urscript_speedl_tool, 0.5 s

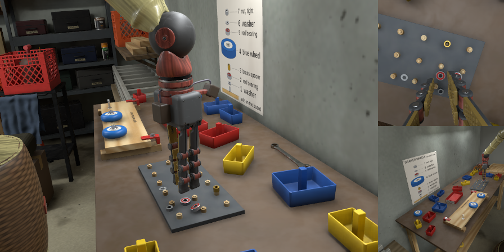R -35 318 636, -1 100 1, 59 1 -81, 25. Base. Camera 387, -2 31 95, 100 7 0

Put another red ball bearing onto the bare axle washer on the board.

speedl(in_tool([-0.001, 0.000, 0.026, 0.00, 0.00, 0.04]), a=5)
rq_move(206)
set_base([0.000, 0.000, 0.000])
